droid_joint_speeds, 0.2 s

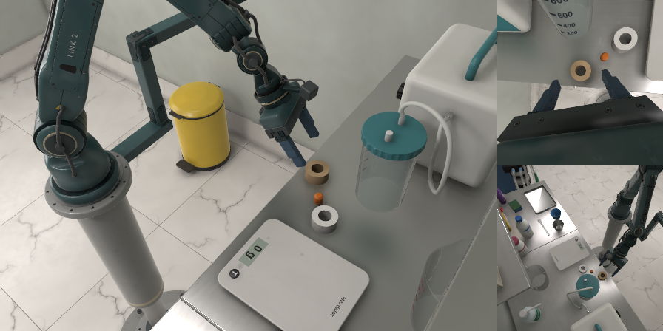R joints -53 23 124 18 9 -149, 335 308 82, 47 13 -87, 27 -96 0, 78. Camera 663 -229 706, -46 50 -73, 78 62 -6

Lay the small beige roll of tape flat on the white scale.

[0.03, 0.02, 0.00, -0.05, -0.01, -0.05, 0.29]
